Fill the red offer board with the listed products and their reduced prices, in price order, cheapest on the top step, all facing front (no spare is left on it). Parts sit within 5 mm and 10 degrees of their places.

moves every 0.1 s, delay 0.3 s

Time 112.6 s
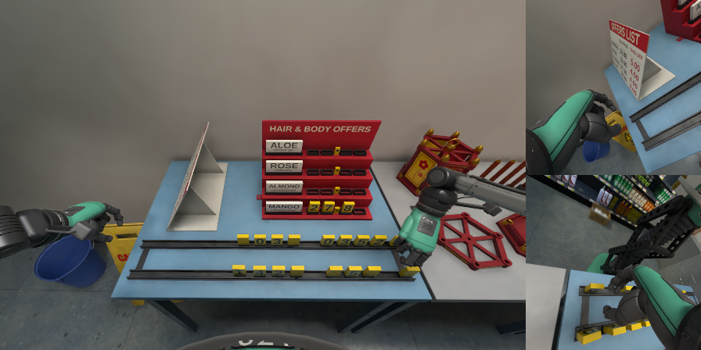C546 R601644313502600506457506410030t515525624i524569625m507569625r490540566l478539559e618556263 L406621319500600501498501400005t515461624i521418625m506463572r490460566l478461560e371531228 E500546

R504512492497485499500
R502508497
hold
R500501500500500500500
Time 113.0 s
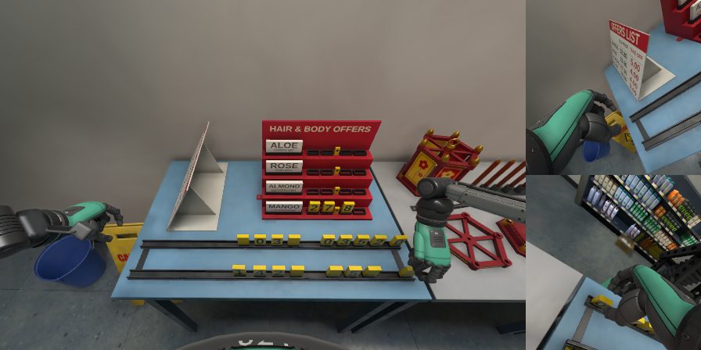C546 R605647306500600500496500400030t515525624i524569625m507569625r490540566l478539559e618556263 L406621319500600501498501400005t515461624i521418625m506463572r490460566l478461560e371531228 E500546

hold
hold
R498509501501501500500t500503500i500496500m500496500
R497517501502501501500t500508500i500491500m500491500
R497517501t500511500i500489500m500489500
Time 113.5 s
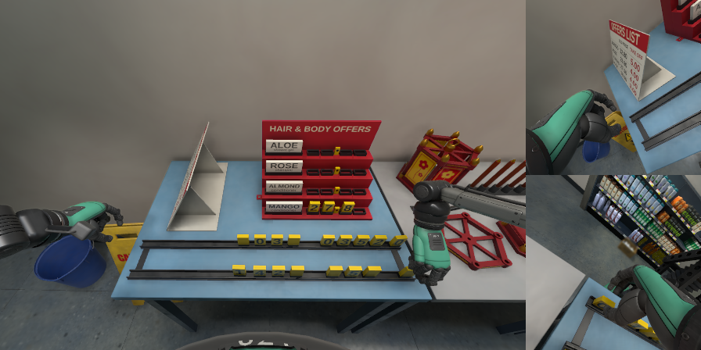C546 R605649305500600499499499400030t515525624i524569625m507569625r490540566l478539559e617557264 L406621319500600501498501400005t515461624i521418625m506463572r490460566l478461560e371531228 E500546

R499510501t500505499i499498499m499498499
Rt500499500i499498500m500499500
Rt500503500i500497500m500498500
R500500499t501506498i500496499m500496499r500500499
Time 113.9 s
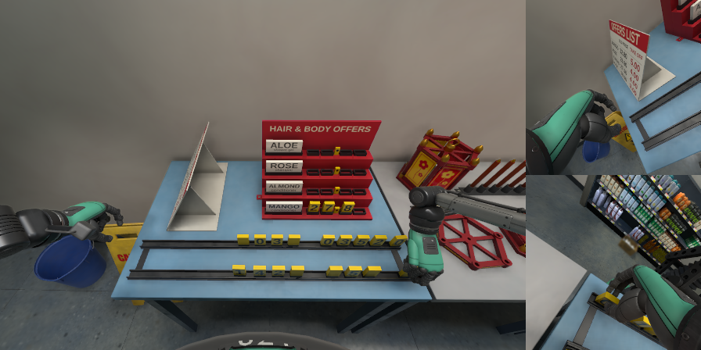C546 R604654306499600501498501400013t515533624i524560625m507560625r490540566l478539559e616559265 L406621319500600501498501400005t515461624i521418625m506463572r490460566l478461560e371531228 E500546

Rt500501500i500499500m500499500r500500501
R500499500t500502500i499499500m500499500
R500495500t501510497i499494498m499495498r500500498l501500499
R500487500t502519493i498490497m499491496l501500497
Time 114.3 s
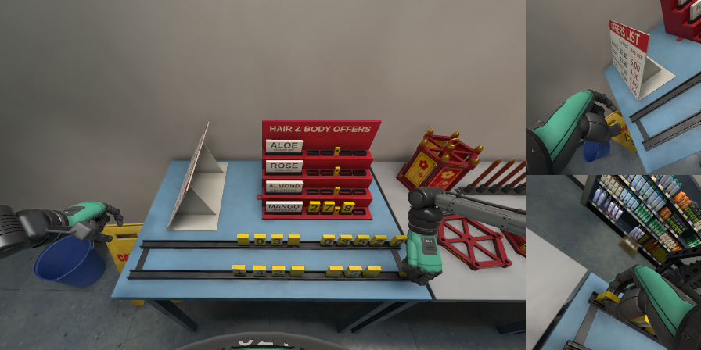C546 R604655306500600501498501400009t515535624i524559625m507559625r490540566l478539559e615560265 L406621319500600501498501400005t515461624i521418625m506463572r490460566l478461560e371531228 E500546

R500478500t502521492i498489496m499490495r500500497
R500462501500501500500t502519493i498490497r500500497
R500450503501503500500t502518493r500500497l500500498
R497454512502512500500t502517493m500491496r500500497l500500498
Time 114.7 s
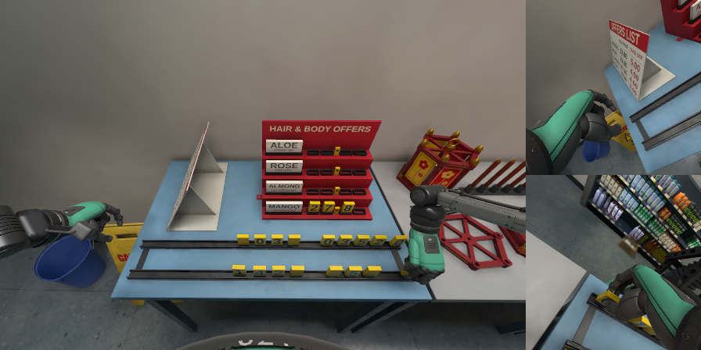C546 R604652306500600501498501400007t515536623i523558625m506558625r490540564l479539557e616559264 L406621319500600501498501400005t515461624i521418625m506463572r490460566l478461560e371531228 E500546

R493467522503521499500t502516494i499491496m500492496r500500497l500501498
R490485530504528499500t501515495i499492497m500493497r500500497l501501498
R489500533504531499500t501514495l500501498e492503516
R489507534504532499500r500501498l500501498
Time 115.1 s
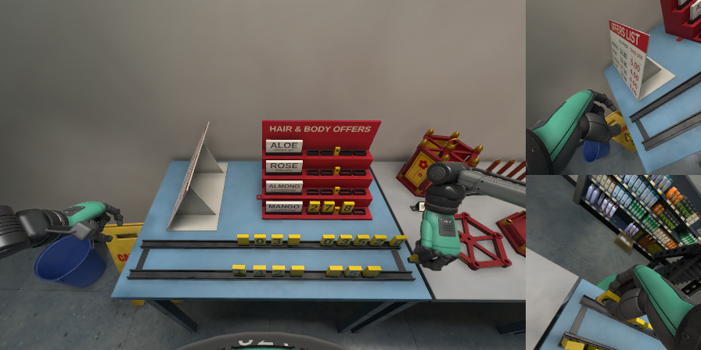C546 R602633311501600504482504402007t515536623i523558625m506558625r490540560l479540555e620552261 L406621319500600501498501400005t515461624i521418625m506463572r490460566l478461560e371531228 E500546

R489508534504532498500t501513495i499493497l500501498
R488508533504532498500t501513496r499501498
R488508533503531498500r499501499l500501499
R489508533503532498500t502514495
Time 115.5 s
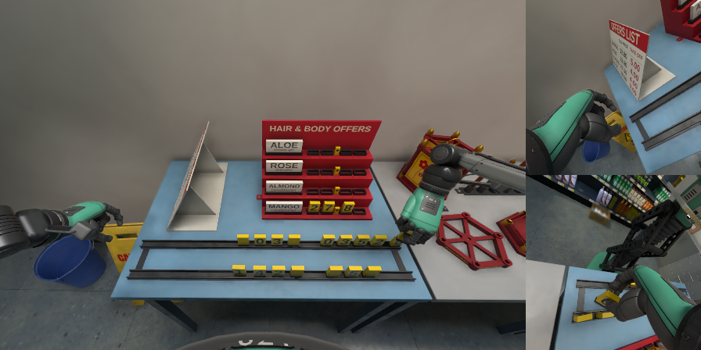C546 R599633323505600508446509417007t515536624i523558625m507558625r490540558l479541552e617553266 L406621319500600501498501400005t515461624i521418625m506463572r490460566l478461560e371531227 E500546

R490508532502532498500t502515495r500502499
R490508530502533498500
R490507529501534498500
R492506526501535499500e496502505
